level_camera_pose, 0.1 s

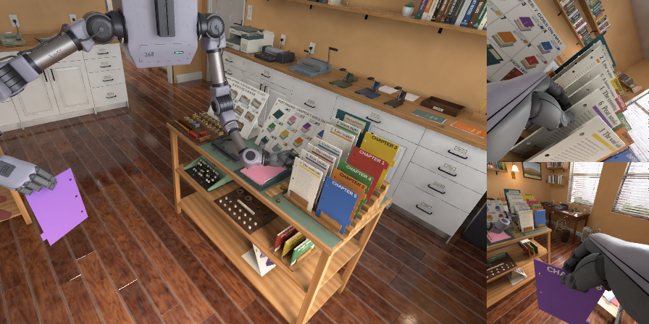R -516 559 642, 32 85 42, 91 -15 -39, 0, tips 15 42 124, 21 53 125, 5 52 125, -12 43 56, -28 40 51. L 307 686 1027, 79 0 -62, -62 1 -79, 0, tips 14 -42 124, 21 -54 125, 5 -54 125, -12 -41 58, -27 -38 53. Base. Camera 867, 5 56 82, 100 -8 0
R371640410532585542591485461000t500500500i500500500m500500500r500500500l500500500 L577671507579500438438501421000t500500500i500500500m500500500r500500500l500500500 B500500500

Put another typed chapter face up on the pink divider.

Rt504526488i499487494m500490495 L572668512t506466481i498519491m500517490r500500499l500499499
